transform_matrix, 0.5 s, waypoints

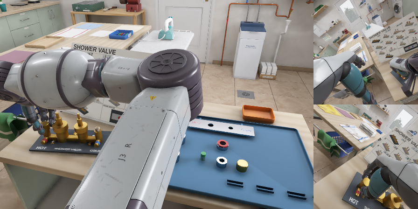R 727 191 70, 0 -2 -100, 99 15 0, 24, tips 22 33 153, 34 78 154, 9 77 154. L 673 349 315, 0 0 -100, -100 0 0, 119, tips 21 14 152, 30 -130 154, 6 -130 154. Camera 165 -341 547, 84 19 -51, 22 -98 -1
right matrix: -0.154 0.988 0.001 0.727 0.988 0.154 -0.021 0.191 -0.021 -0.003 -1.000 0.070; gripper: 0.024; thumb: 0.022 0.033 0.153; index: 0.034 0.078 0.154; middle: 0.009 0.077 0.154
left matrix: 0.000 -1.000 0.001 0.673 -1.000 0.000 -0.001 0.349 0.001 -0.001 -1.000 0.315; gripper: 0.119; thumb: 0.021 0.014 0.152; index: 0.030 -0.130 0.154; middle: 0.006 -0.130 0.154

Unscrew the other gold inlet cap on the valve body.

right matrix: -0.814 0.581 0.007 0.728 0.581 0.814 -0.007 0.193 -0.009 -0.002 -1.000 0.074; gripper: 0.007; thumb: 0.024 0.063 0.144; index: 0.031 0.063 0.150; middle: 0.009 0.064 0.149
left matrix: 0.000 -1.000 0.000 0.673 -1.000 0.000 0.000 0.349 0.000 0.000 -1.000 0.314
